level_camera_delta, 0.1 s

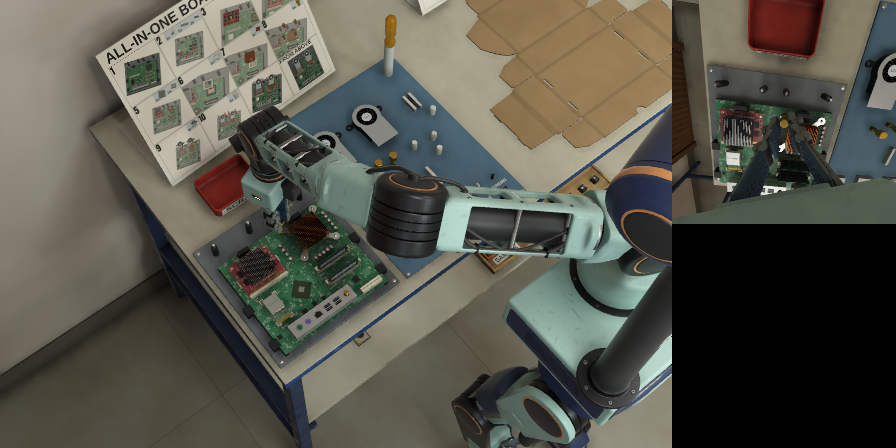R -129 1448 776, 0 100 1, 50 -1 87, 14. Base. Camera 1521, -2 88 47, 100 2 0

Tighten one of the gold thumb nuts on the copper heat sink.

R499499502500501500510 B500500500
